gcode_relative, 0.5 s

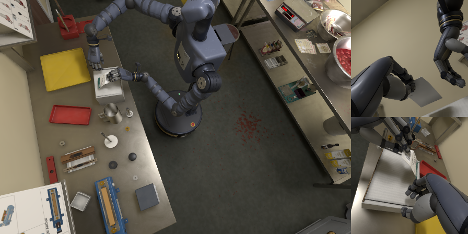R 577 -230 1020, -8 -2 -100, 44 90 -5, 28, tips 15 25 124, 21 68 125, 4 68 125, -13 69 121, -27 70 109. L 550 -107 1066, 95 -15 -29, -29 3 -96, 0, tips 15 -41 123, 20 -50 125, 5 -52 125, -12 -45 120, -28 -49 109. Base. Camera 493 570 2062, -22 -27 -94, -92 36 11

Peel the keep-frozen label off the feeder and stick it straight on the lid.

T2 G91 G1 X-6.3 Y-18.2 Z-48.8 A0.3 B-1.4 C0.4 S0.0
